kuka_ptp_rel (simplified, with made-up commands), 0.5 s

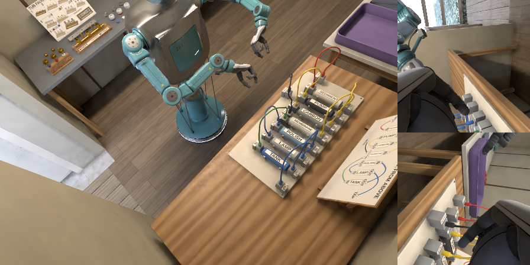R joints 57 10 -75 101 7 -63 -8, 511 80 169, 76 -14 -64, 19 98 1, 18, tips 15 24 124, 15 70 126, 7 43 74. L joints -6 57 4 120 94 -49 -106, 436 282 169, 77 -13 -63, 17 99 0, 17, tips 15 -24 124, 15 -70 126, 6 -44 74. Torso joints 361. Base. Camera 1004 -543 1147, -45 21 -87, 70 69 -20

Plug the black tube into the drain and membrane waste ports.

R: PTP_REL {A1 0.03, A2 0.15, A3 0.07, A4 -0.07, A5 0.16, A6 0.21, A7 -0.06}
R: GRIP(17.9)
L: PTP_REL {A1 0.37, A2 -0.07, A3 -0.29, A4 -0.11, A5 -0.18, A6 0.04, A7 0.02}
L: GRIP(17.8)
SET_base({forward -63.8, left -1.0, turn_left 0.00})
